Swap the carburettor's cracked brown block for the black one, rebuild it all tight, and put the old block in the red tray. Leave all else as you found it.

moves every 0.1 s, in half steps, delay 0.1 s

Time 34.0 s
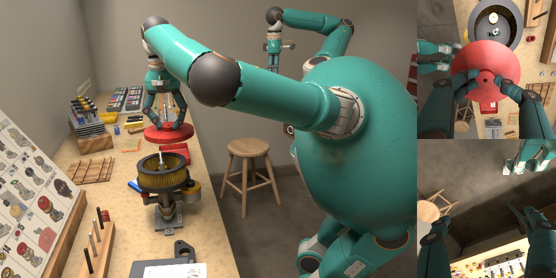C522 R565574600500600500473500404126t500425646i512574647m488574647e636534612 L468575467500600499400500502025t500521645i512480646m488478647e498531400

L516564585500514500500
L512576571502512500500
L509588558502510500500
L508598539
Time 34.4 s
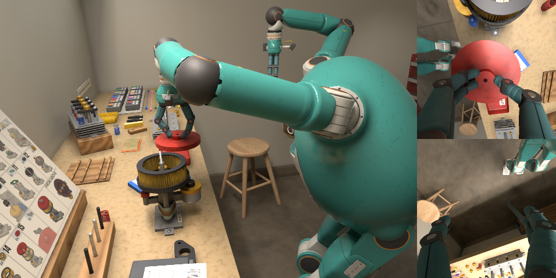C522 R565574600500600500473500404126t500425646i512574647m488574647e636534612 L471592483500600499401501512025t500521645i512480646m488478647e491536411

L505604521500504500500
L501600510
L499594504e489536505
L500578500
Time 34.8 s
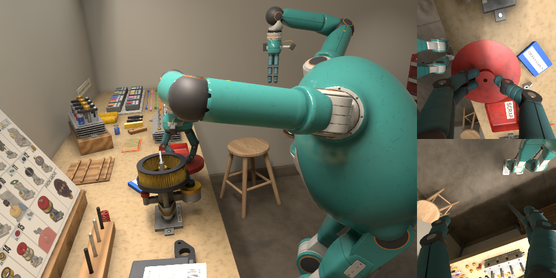C522 R565574600500600500473500404126t500425646i512574647m488574647e636534612 L471614486501600498401501513025t500521645i512480646m488478647e487545414

L500560500
L500542500
L500524500
L500512500
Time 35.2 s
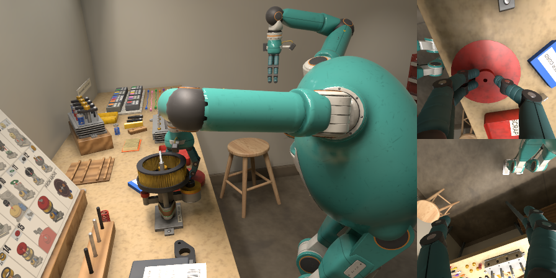C522 R565574600500600500473500404126t500425646i512574647m488574647e636534612 L471624486501600499401501513025t500521645i512480646m488478647e486550415

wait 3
Lt500489496i500508497m500510497
Lt500499500i500501500m500501500
L500498500t500501500i500499500m500499500
Lt500502500i500497500m500497500
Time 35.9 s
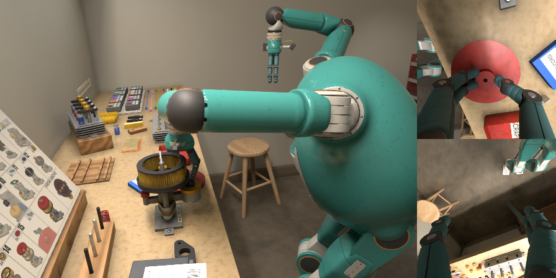C522 R565574600500600500473500404126t500425646i512574647m488574647e636534612 L471624486501600499401501514028t500523645i512479647m488478647e486550415

Lt500503500i500496500m500496500
L500496500t500508500i500491500m500492500
L500486500t500516500i500484500m500485500
L502474500t500522500i500478500m500479500
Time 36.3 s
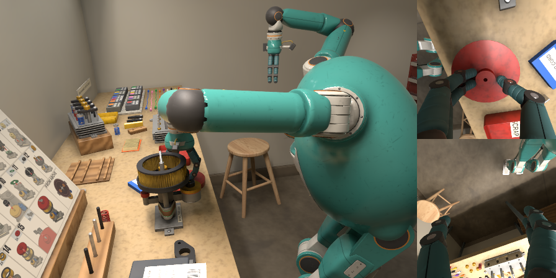C522 R565574600500600500473500404126t500425646i512574647m488574647e636534612 L471623486500600499401501513044t500531646i512471647m488470647e486549414

L500456500t500526500i500474500m500474500
L500438498t500528500i500472500m500472500
L499414494500498500500t500528499i500471499m500472499
L498396486t500519500i500483500m500482500
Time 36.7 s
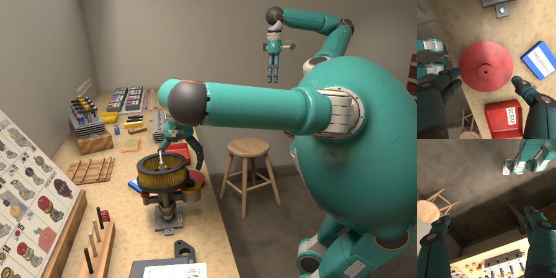C522 R565574600500600500473500404126t500425646i512574647m488574647e636534612 L471610485500600499401500513108t500564646i512438648m488438648e488543413

L494392462500494500500i500488499m500488499e527450470
L490400437500490500500t500504500e533454452
L484416415500486500500
L481430402500484500500
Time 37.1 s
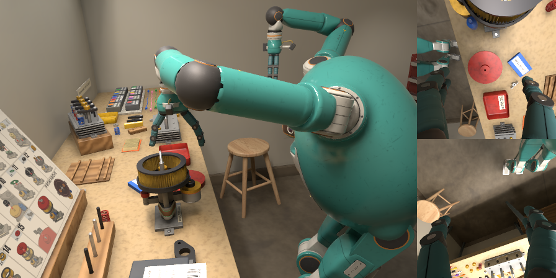C522 R565574600500600500473500404126t500425646i512574647m488574647e636534612 L469588473500600499400500506126t500574646i512427647m488426647e495534403

L481442393500482500500
L480454391500482498500
L482468397498484500500
L483480409498484500500
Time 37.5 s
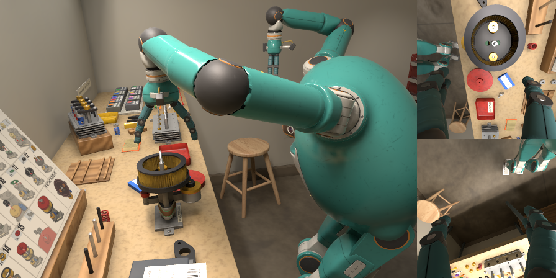C522 R565574600500600500473500404126t500425646i512574647m488574647e636534612 L465577450500600499400500493126t500575646i512426646m488426647e504534388

L488498437498488500500
L493514465
L496520484500498500500
L499516496
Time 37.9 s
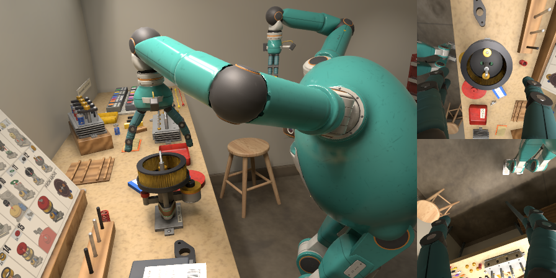C522 R565574600500600500473500404126t500425646i512574647m488574647e636534612 L463579440500600499401500487126t500575646i512426646m488426647e509535382

L500510500
hold
hold
hold
L500518500
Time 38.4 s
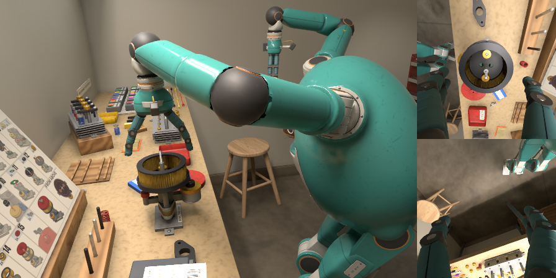C522 R565574600500600500473500404126t500425646i512574647m488574647e636534612 L463580440500600499401500487126t500575646i512426646m488426647e509536382

L500536500e501502498
L500544500
L500540500
L500532498
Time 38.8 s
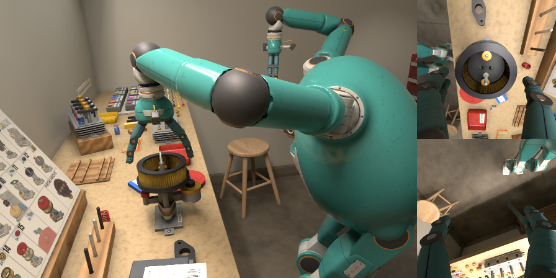C522 R565574600500600500473500404126t500425646i512574647m488574647e636534612 L464588440500600499401500487126t500575646i512426646m488426647e509537381

L500518500
L500508500
hold
hold
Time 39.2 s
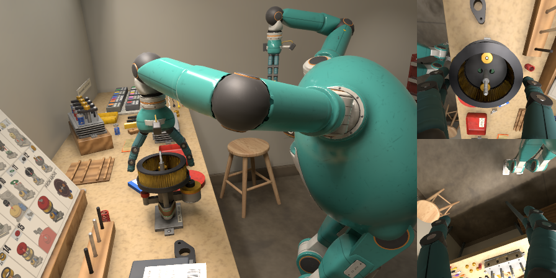C522 R565574600500600500473500404126t500425646i512574647m488574647e636534612 L463591440500600499401500487126t500575646i512426646m488426647e509538381

hold
Lt500492500i500509500m500509500
Lt500488500i500512500m500512500
Li500512500m500511500
Lt500496501i500499500m500498500
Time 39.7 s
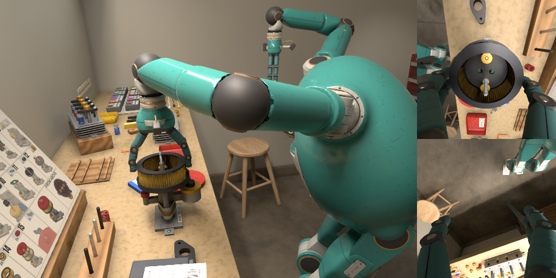C522 R565574600500600500473500404126t500425646i512574647m488574647e636534612 L463591440500600499401500487118t500569645i512434646m488434646e509538381

Lt500497503i500501502m500500502
Lt500494504i500504503m500504503
L500492500t500494503i500508503m500508503
L500480500t500492502i500509502m500509502
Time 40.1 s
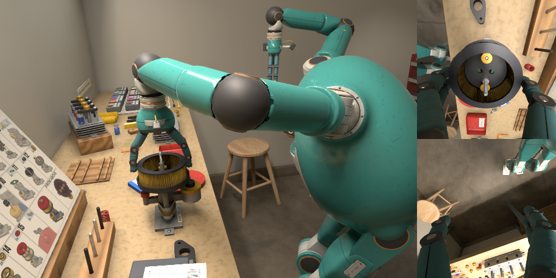C522 R565574600500600500473500404126t500425646i512574647m488574647e636534612 L463591440500600499401500487119t500569647i512433647m488432648e509538381

L500464500m500507501
L500446502i500507501
L500432502i500506501
L502424501
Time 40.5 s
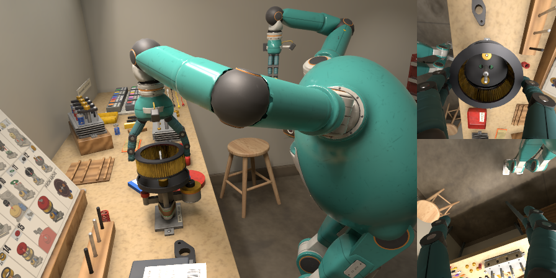C522 R565574600500600500473500404126t500425646i512574647m488574647e636534612 L463580440500600499401500487118t500569647i512434647m488433647e509535382

L501428506
L502442516498502500500
L506462538498506500500e485478531
L513486567500512498500
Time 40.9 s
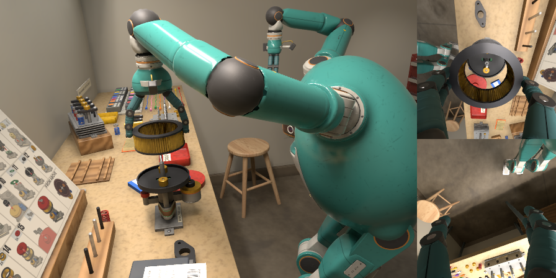C522 R565574600500600500473500404126t500425646i512574647m488574647e636534612 L464567444500600499401500489118t500568647i512433647m488433647e507531387

L517508589500516498500
L518530601500516500500
L518548601502516500500
L518560596502516500500
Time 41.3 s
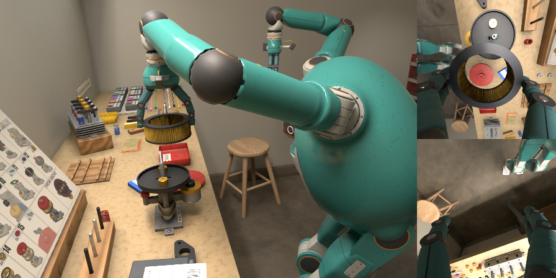C522 R565574600500600500473500404126t500425646i512574647m488574647e636534612 L468573465501600499400501501118t500568647i512433647m488433647e498531399

L516572587500514500500e466514554
L514584577500512500500e471516549
L512590563502510500500e473528540
L508594546502508500500
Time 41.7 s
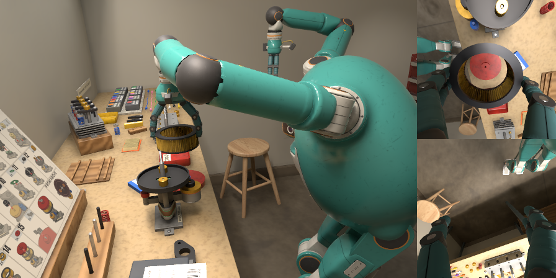C522 R565574600500600500473500404126t500425646i512574647m488574647e636534612 L471591482501600499401501511118t500568647i512433647m488433647e491535410

L504582530
L502564516500502502500
L501546506
L500528502
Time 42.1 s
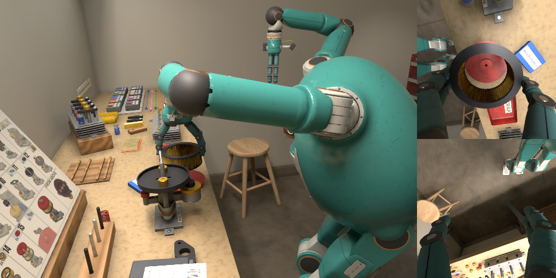C522 R565574600500600500473500404126t500425646i512574647m488574647e636534612 L472605486500600498401500513118t500568647i512433647m488433647e488541414

L500514500
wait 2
L500500500
hold
L500510500
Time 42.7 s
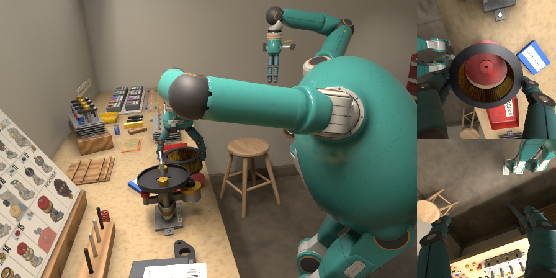C522 R565574600500600500473500404126t500425646i512574647m488574647e636534612 L472608486500600499401500513118t500568647i512433647m488433647e488542414

L500526498
L500538498
L500542500
L500536500
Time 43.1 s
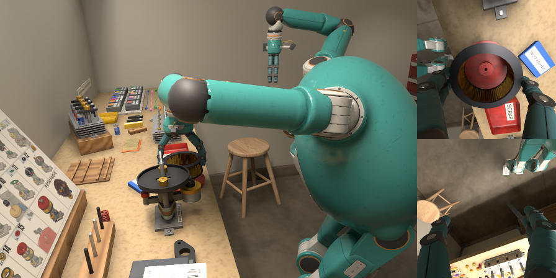C522 R565574600500600500473500404126t500425646i512574647m488574647e636534612 L472614486500600499401500513118t500568647i512433647m488433647e487546414

L500524500
L500512500
hold
hold
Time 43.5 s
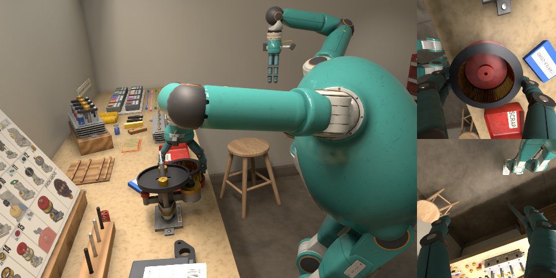C522 R565574600500600500473500404126t500425646i512574647m488574647e636534612 L472618486500600499401500513118t500569647i512433647m488433647e486547414

hold
Lt500496501i500504501m500503501
L500500500t500499500i500500501m500500501
Lt500501500i500498500m500498500
Lt500503500i500497500m500497500
L500498498t500504500i500497500m500497500
L500496498i500497500m500497500
L500484500t500502500i500497500m500498500
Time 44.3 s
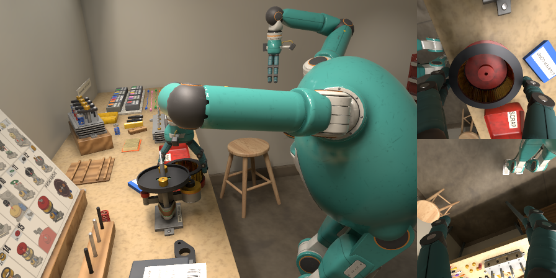C522 R565574600500600500473500404126t500425646i512574647m488574647e636534612 L472618486500600499401500513126t500573646i512429647m488428647e486547414

L500472500t500502500i500498500m500498500
L500464500i500498500e506478499
L500466500e506478499
L500480500
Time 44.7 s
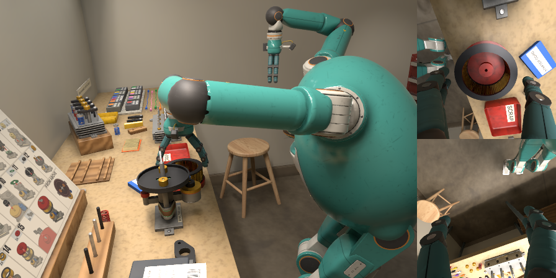C522 R565574600500600500473500404126t500425646i512574647m488574647e636534612 L471611486500600499401500513126t500575646i512426647m488426647e487543413

L500496500500500500500
hold
hold
L499478496t500496500i500504500m500504500
L497454488500502500500t500488500i500512500m500512500
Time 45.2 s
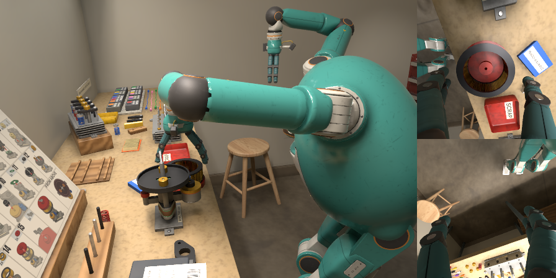C522 R565574600500600500473500404126t500425646i512574647m488574647e636534612 L472610486500600499401500513126t500575646i512426647m488426647e488542413

L492430469t500489499
L487416448500504500500t500491499i500510499m500510499
L482412428500506500500t500493499i500510499m500509499
L478416415500506500500t500494500i500511500m500510500
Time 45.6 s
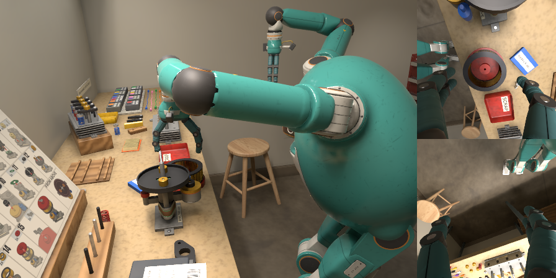C522 R565574600500600500473500404126t500425646i512574647m488574647e636534612 L469594477499600499401500515106t500563646i512439647m488440647e493536404

L476424405500506498500t500494500i500512500m500511500
L475434403498508499500t500494500i500512500m500512500e541480444
L478454413498508500500t500493500i500512500m500511500
L482476428t500492500i500512500m500511500
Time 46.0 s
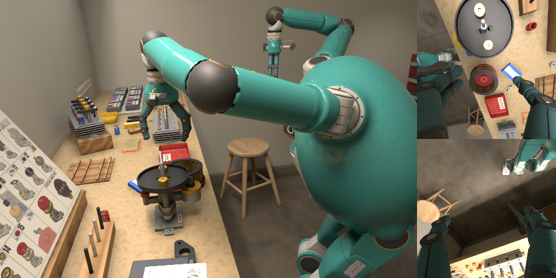C522 R565574600500600500473500404126t500425646i512574647m488574647e636534612 L464578457500600499402500521085t500555646i512453647m488453647e502533392

L489510455500502500500t500491500i500512500m500512500
L495538479t500491500i500512500m500512500
L498554492t500491500i500512500m500512500
L500554500t500491500i500512500m500512500
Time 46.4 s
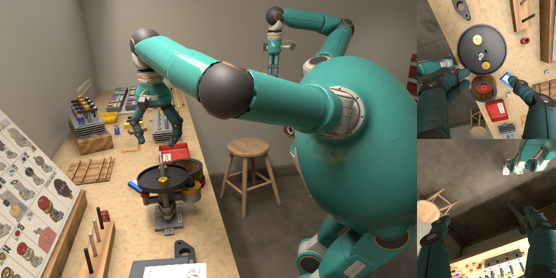C522 R565574600500600500473500404126t500425646i512574647m488574647e636534612 L462582448500600499403500522062t500545646i512467647m488466647e504536387

L500540500t500489500i500505500m500505500
L500524500t500488500i500505500m500506500
Lt500488500
Lt500499499m500503499
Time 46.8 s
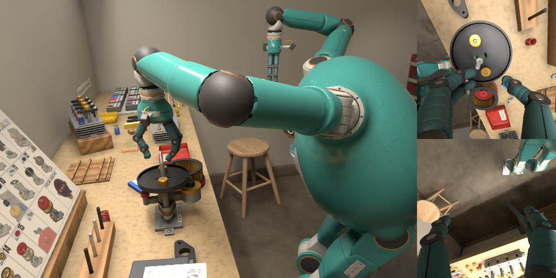C522 R565574600500600500473500404126t500425646i512574647m488574647e636534612 L462589448500600499402500522041t500533646i512475647m488474647e504538387

L500500500t500496499i500505499m500506499
Li500501500m500501500
Lt500494499i500502499m500503499
Lt500492499i500504499m500503499
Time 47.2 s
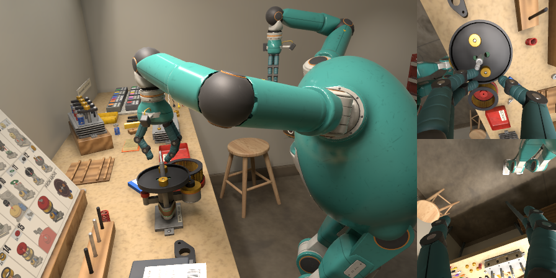C522 R565574600500600500473500404126t500425646i512574647m488574647e636534612 L462589448500600499402500522032t500528645i512479646m488479646e504538387

L500504500t500501500i500499500m500499500
L498522500t500499500i500501500m500501500
L499540502t500501501i500497501m500497501
L500538502t500499501
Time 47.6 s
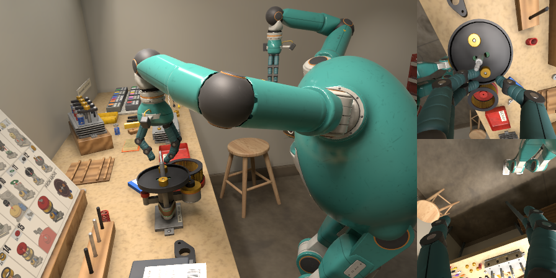C522 R565574600500600500473500404126t500425646i512574647m488574647e636534612 L462592448500600499402500522029t500525645i512480646m488479646e503539386

L500526500
hold
hold
L500500500
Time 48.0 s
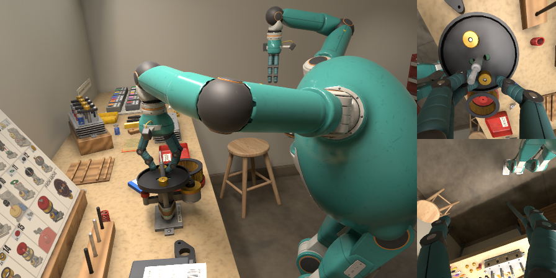C522 R565574600500600500473500404126t500425646i512574647m488574647e636534612 L462597449500600499403500522030t500524646i512478647m488478646e503540386

hold
Lt500495500i500504500m500504500
Li500505500m500505500
Lt500495500i500505500
Lt500495500i500505500m500505500
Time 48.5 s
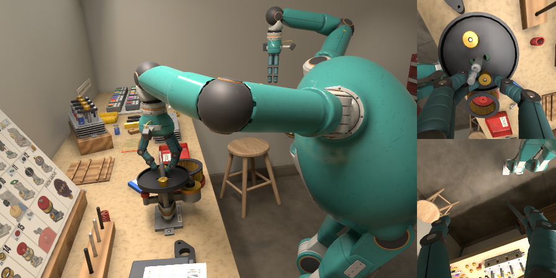C522 R565574600500600500473500404126t500425646i512574647m488574647e636534612 L462597449500600499403500522021t500520646i512482647m488481647e503540386

Lt500495500i500505500m500505500
Lt500495500i500505500m500505500
Lt500497500i500500499m500500499
Lt500489496i500509497m500508497
Lt500479489i500517492m500516493
Lt500472483i500524489m500523489
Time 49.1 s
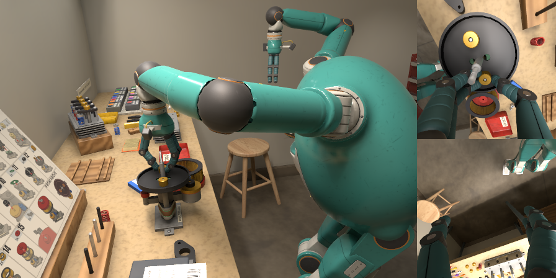C522 R565574600500600500473500404126t500425646i512574647m488574647e636534612 L462597449500600499402500522014t500515646i512484647m488484646e503540386

Lm500522490
Lt500473485m500523490
L502498500498494500500
L502498500498458500500
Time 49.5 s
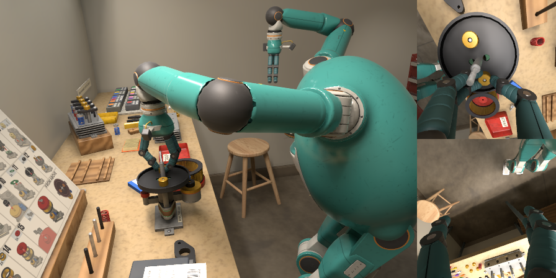C522 R565574600500600500473500404126t500425646i512574647m488574647e636534612 L462597448500600499402500521011t500514645i512486646m488485646e503540386

L502498500500420500500e504492499
L502498500502404500500
L502498500500400500500
L502498500500400500500
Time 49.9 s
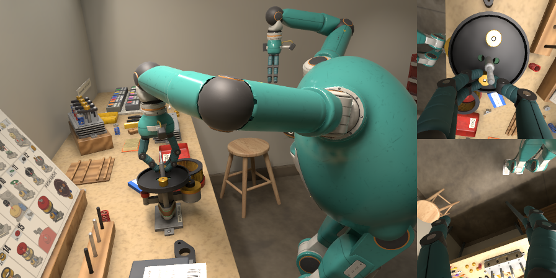C522 R565574600500600500473500404126t500425646i512574647m488574647e636534612 L462597448501600499410500456011t500514645i512486646m488485646e503539386

L502500501500406500500
L500500502500442500500e502490501
L500498502500480500500
hold
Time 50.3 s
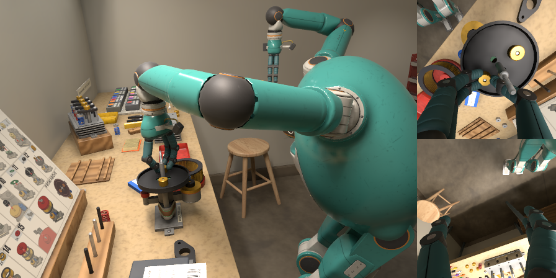C522 R565574600500600500473500404126t500425646i512574647m488574647e636534612 L462597448501600499438499421011t500514645i512486646m488485646e504538386

L499500502500500500500
Lt500480490i500516494m500517493
Lt500493497i500506498m500506498
Lt500501500i500499500m500499500
Lt500502500i500498500m500498500
Lt500502500i500497500m500497500
Lt500503500i500496500m500496500
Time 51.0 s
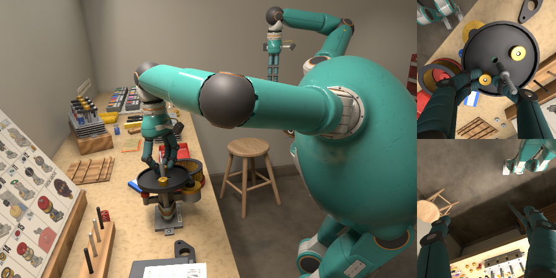C522 R565574600500600500473500404126t500425646i512574647m488574647e636534612 L462597448501600499439500421017t500517645i512483646m488483646e504538386

L500500500t500507500i500493500m500493500
Lt500507500m500495500
Lt500505500i500496500
Li500499500m500498501
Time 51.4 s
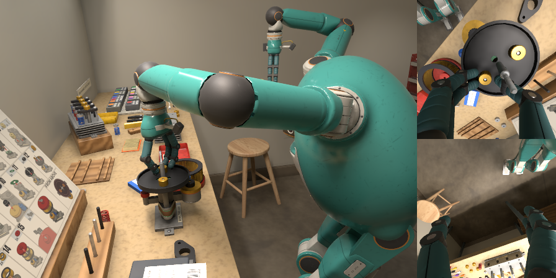C522 R565574600500600500473500404126t500425646i512574647m488574647e636534612 L462597448500600499438499421029t500524645i512477646m488479646e504538386

L500500500500508500500m500498501
L500500502500542500500m500497501
L500500502500578500500
L499500502500596500500
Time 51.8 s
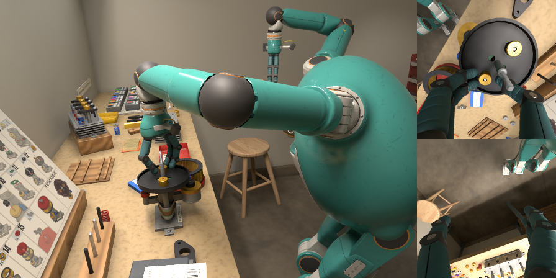C522 R565574600500600500473500404126t500425646i512574647m488574647e636534612 L462597448501600499418500443030t500524645i512477646m488477647e504539386

L499498502501600498500m500499500
L492494502501598479500
L491490504500592461500m500501500e457506557
L513494519500560467500
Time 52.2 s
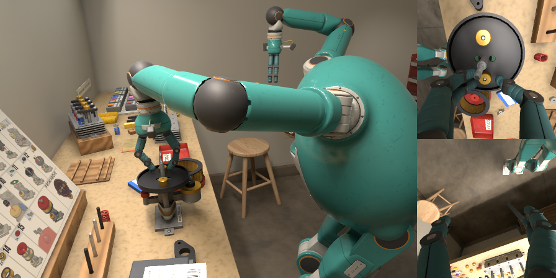C522 R565574600500600500473500404126t500425646i512574647m488574647e636534612 L461596449516599496402516512031t500524645i512477646m488476647e499541392

L541498531499524488500
L538498511
L514498484
L495500474
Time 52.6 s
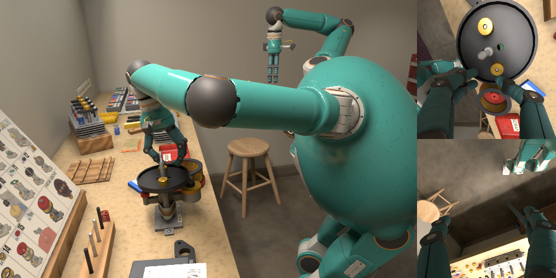C522 R565574600500600500473500404126t500425646i512574647m488574647e636534612 L468595451520598494405521523032t500526646i512477646m488477647e498540393

L489502472t500498500
L494504467
L501504465t500493499
L501504465t500490499
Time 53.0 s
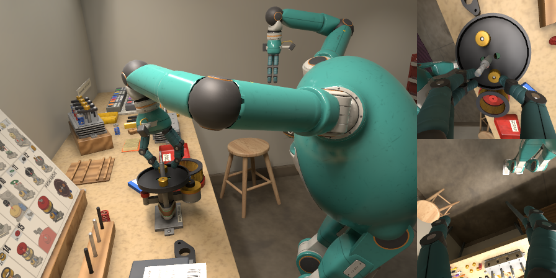C522 R565574600500600500473500404126t500425646i512574647m488574647e636534612 L465595446520598494405520523038t500532647i512477646m488477647e500540390

L496504470t500488498
L483502504t500489498
L471500540t500496499
L497500554t500501500
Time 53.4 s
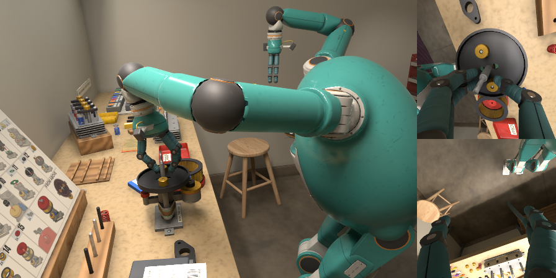C522 R565574599500600500473500404126t500425646i512574647m488574647e636534612 L462596447520598494405521522026t500521645i512477646m488477647e498541392

L534500545t500503500
L536498513
L514498484t500502500
L495500474
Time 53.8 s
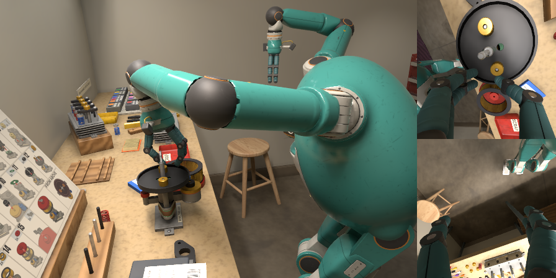C522 R565574600500600500473500404126t500425646i512574647m488574647e636534612 L468595451520598494405521522030t500525645i512477646m488477647e498541393

L488502470
L493504465e511494487
L501504465
L501502465t500491499
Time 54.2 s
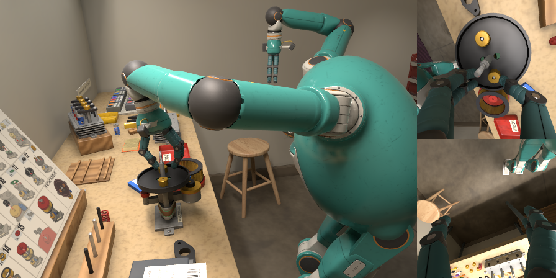C522 R565574600500600500473500404126t500425646i512574647m488574647e636534612 L465595447519598495405520522038t500532646i512477646m488477647e500540390

L496504470t500489498
L483502504t500489498
L471500540t500496499
L497500552t500501500
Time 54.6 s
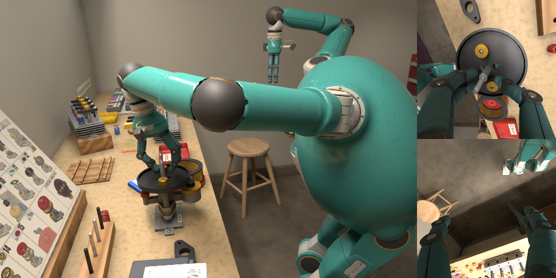C522 R565574599500600500473500404126t500425646i512574647m488574647e636534612 L462596447520598494405521522027t500521645i512477646m488477647e498541393

L534500543
L536500511t500503501
L516500483
L497500474
